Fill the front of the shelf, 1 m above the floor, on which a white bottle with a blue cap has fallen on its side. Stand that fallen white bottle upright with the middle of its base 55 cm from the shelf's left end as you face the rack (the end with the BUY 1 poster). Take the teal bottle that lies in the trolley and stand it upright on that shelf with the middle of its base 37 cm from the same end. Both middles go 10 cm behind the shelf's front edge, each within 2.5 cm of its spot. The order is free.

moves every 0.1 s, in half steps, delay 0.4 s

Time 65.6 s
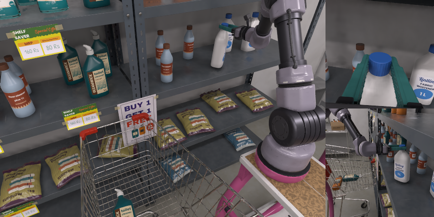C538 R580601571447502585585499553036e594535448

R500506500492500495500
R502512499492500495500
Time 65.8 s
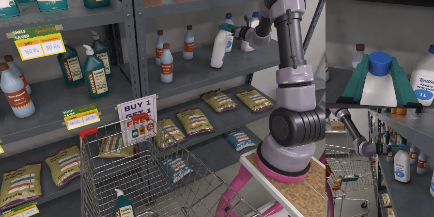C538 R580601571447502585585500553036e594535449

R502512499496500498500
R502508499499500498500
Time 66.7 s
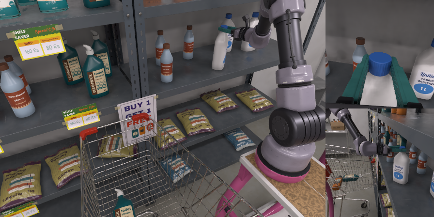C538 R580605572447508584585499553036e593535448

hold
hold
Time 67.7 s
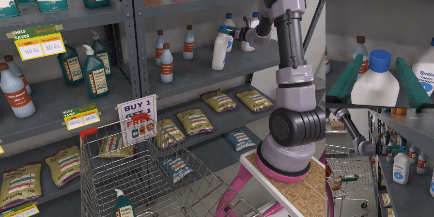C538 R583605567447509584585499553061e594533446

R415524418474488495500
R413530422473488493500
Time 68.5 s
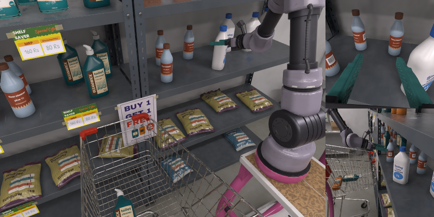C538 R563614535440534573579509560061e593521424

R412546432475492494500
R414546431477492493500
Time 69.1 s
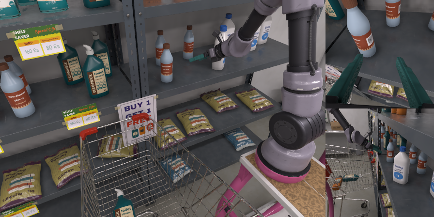C538 R534628514437555555574521564061e587519417

R419546428480496494500
R421546426480496494489
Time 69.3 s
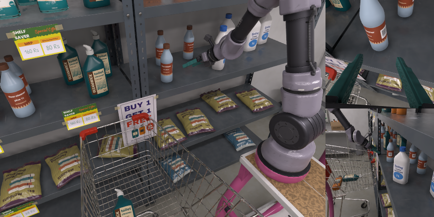C538 R525633507438561549574524563061e584520416

R421546426482496494500
R422546425482498494500
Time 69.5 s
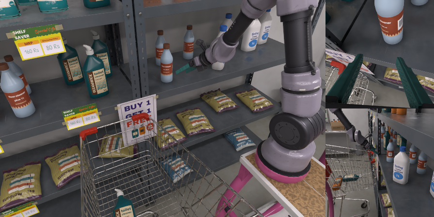C538 R517638500439566543573527563061e582520417

R426550423482498494500
R426548423484500493500
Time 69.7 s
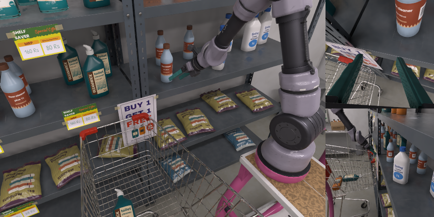C538 R506644491440571536573530561061e576522418

R426550423484500493500
R429552421484500493500
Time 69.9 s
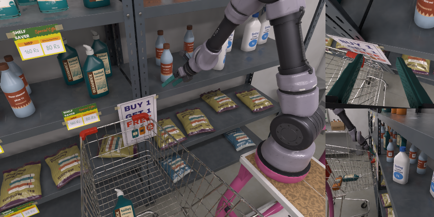C538 R500648486441574533573532561061e573523418

R433554424485500495500
R434558421487500494500e434534500
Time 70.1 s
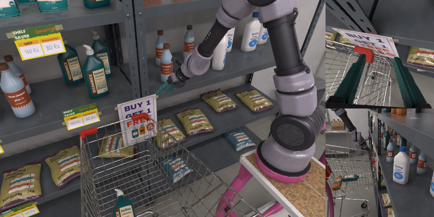C538 R492654478443577528574534559050e568525418

R437560423488502496500e431538497
R443564425488504496500e428542492
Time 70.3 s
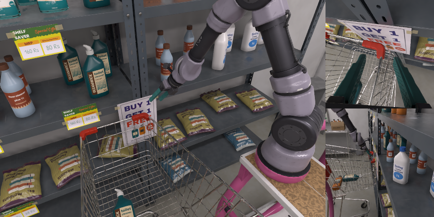C538 R484659470445580523575535556050e562527419

R446570425488502496500e423548485
R452576428488502496500
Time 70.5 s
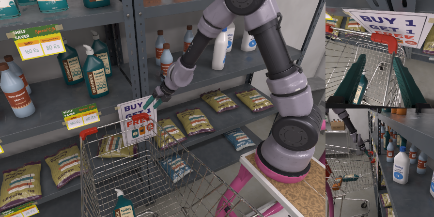C538 R477665462446582519575537555050e556530419

R459580432488504496500
R464584433489504497500
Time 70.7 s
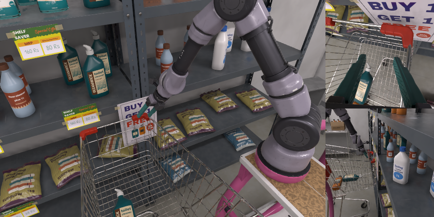C538 R468674453449584515577538551050e545536418

R469588433490504499500
R471590436490504499500
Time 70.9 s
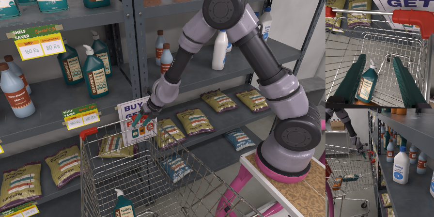C538 R464680447450586513578538550050e541539417

R475592440491506501500
R479594442492506502500
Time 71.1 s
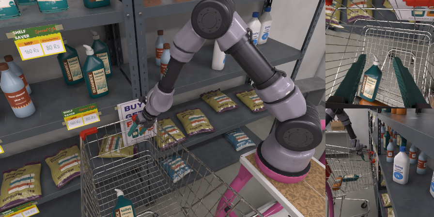C538 R460688440452587510579539547050e533545415

R483598445493504504500
R487600452491504505500
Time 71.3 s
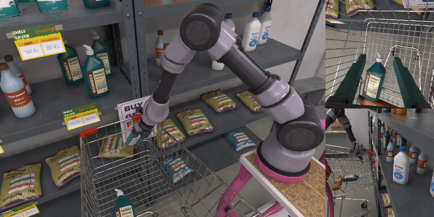C538 R456700432452588507580540544050e521555410

R492604456492504507500
R497604460492502510500e453602488
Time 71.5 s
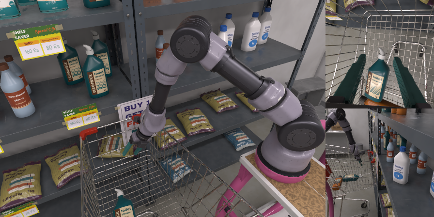C538 R454708427452588505581542541050e518559409

R496600467492502510500
R497590479492502510500
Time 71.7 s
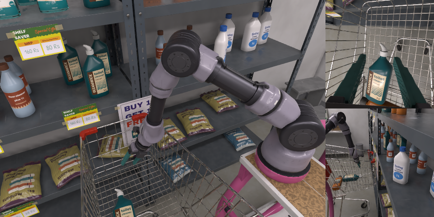C538 R451721421451587503581544538050e508573403

R496570481494502509500
R498546489
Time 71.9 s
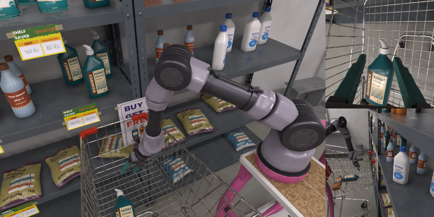C538 R451732416449586501580548536050e503584401

R499520494498500504500
hold
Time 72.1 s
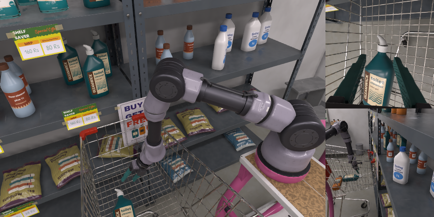C538 R450742414446584499579551534050e499594401

R503498501501500502500
hold
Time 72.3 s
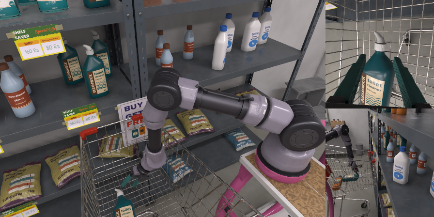C538 R449748413444583498578553533050e498600401

hold
hold
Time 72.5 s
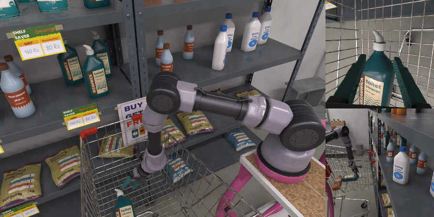C538 R449749413444583497578554533050e498601402

hold
R491510501
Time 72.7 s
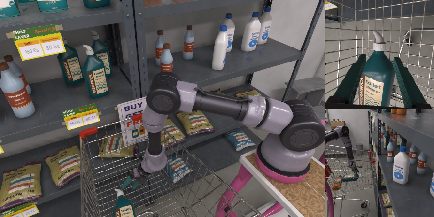C538 R449749412443582498577554533050e498601401

R479526501498500501500
R468546501498500504500
R462556499
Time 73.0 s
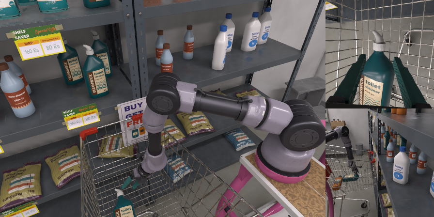C538 R449749413443582498577554533050e498601401

R461558498499500503500
R464550498499500503500
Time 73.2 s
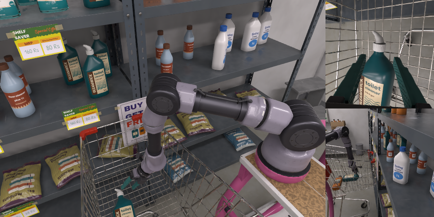C538 R448751413443582498577554533050e498602401

R474536499
R482524497
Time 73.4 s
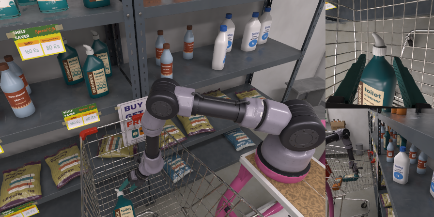C538 R444756413442582497577555533050e497607402

R490510499498500501500
R499502498
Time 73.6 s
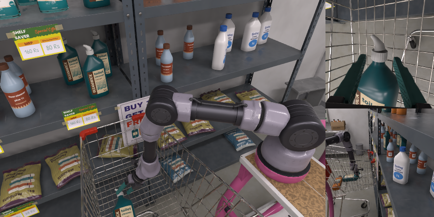C538 R440763413442581497576556532050e496614403

hold
R501496497501500502460
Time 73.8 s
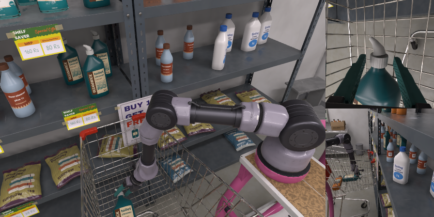C538 R437766413442581496576556532050e496620403

R500498500501500502460
R502498499500500500460
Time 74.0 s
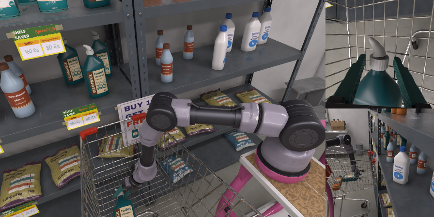C538 R436767413442581496576557532050e496622404

hold
R503496501500500500466
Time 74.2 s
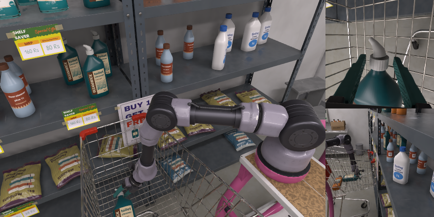C538 R436767412441581496576557532050e496622404

R503498501
hold
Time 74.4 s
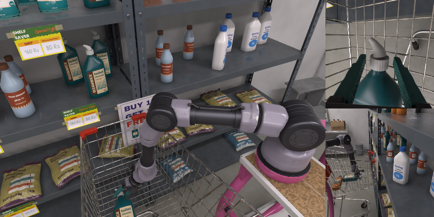C538 R436768412441581496576557532034e496622404

hold
hold
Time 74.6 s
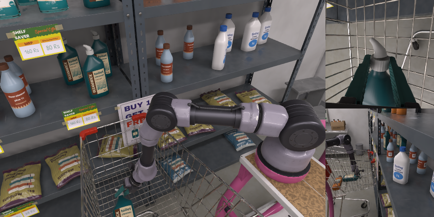C538 R436767412441581496576557532032e496622404

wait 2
R498488501504494502500
R493478500508488509500
R486462499512480516500
R484452500516474518500
